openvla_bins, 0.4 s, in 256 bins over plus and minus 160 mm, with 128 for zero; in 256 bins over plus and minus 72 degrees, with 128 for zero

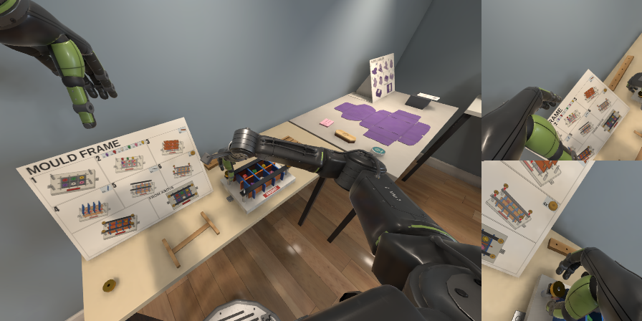R -51 42 637, 0 74 67, -45 -60 66, 45, tips 16 14 125, 24 74 125, 6 73 125, -10 41 66, -22 39 59. L -244 -98 293, 0 74 68, 29 65 -70, 96, tips 15 12 123, 21 -106 124, 4 -106 125, -13 -107 122, -28 -104 102. Base. Camera 551, 0 -74 -68

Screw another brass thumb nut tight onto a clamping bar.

130 131 126 127 83 87 104 127 132 128 128 128 128 128 128 128 128 128 128 128 128 128 129 128 128 128 128 128 255 128 128 128 128 128 128 128 128 128 128 128 128 128 128 128 128 128 128
